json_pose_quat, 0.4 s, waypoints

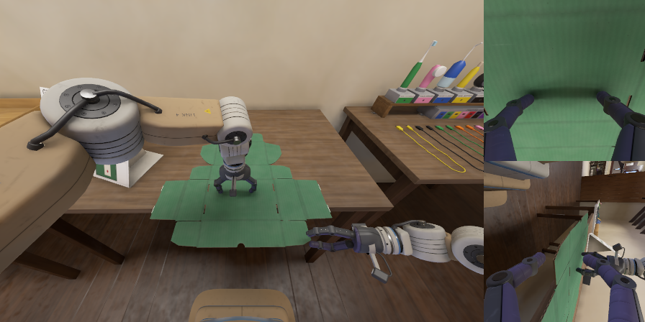R 282 -200 18, 14 93 -34, 5 34 94, 54, tips 0 -35 146, 0 35 147. L 447 18 17, 12 0 -99, -1 100 0, 90, tips 0 55 146, 0 -52 145. Base. Head 0 44. Camera 112 -3 485, 72 0 -70, 0 -100 0
{"right": {"position": [0.282, -0.200, 0.018], "rotation": [0.042, 0.060, 0.817, 0.572], "gripper": 0.054, "thumb": [0.000, -0.035, 0.146], "index": [0.000, 0.035, 0.147]}, "left": {"position": [0.447, 0.018, 0.017], "rotation": [0.062, -0.005, 0.998, -0.002], "gripper": 0.090, "thumb": [0.000, 0.055, 0.146], "index": [0.000, -0.052, 0.145]}, "base": [0.000, 0.000, 0.000], "head": [0.002, 0.768]}

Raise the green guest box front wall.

{"right": {"position": [0.282, -0.120, 0.018], "rotation": [0.042, 0.059, 0.818, 0.570], "index": [0.000, 0.036, 0.146]}, "left": {"position": [0.447, 0.019, 0.008], "rotation": [0.062, -0.005, 0.998, -0.001], "gripper": 0.091, "thumb": [0.000, 0.053, 0.147], "index": [0.000, -0.053, 0.147]}, "base": [0.000, -0.001, 0.000], "head": [0.010, 0.760]}
